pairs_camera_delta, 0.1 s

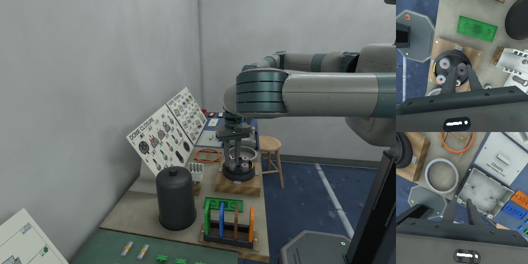R 269 -60 1149, 4 91 41, -13 -41 90, 30. L 143 128 888, 4 91 41, -98 12 -17, 30. Base. Camera 601, -4 -91 -41

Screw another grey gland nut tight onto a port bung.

R: position x=+0 y=+0 z=+0 | L: position x=-1 y=-1 z=+2 grip=-12 | base forward=+0 left=+0 turn_left=+0.0
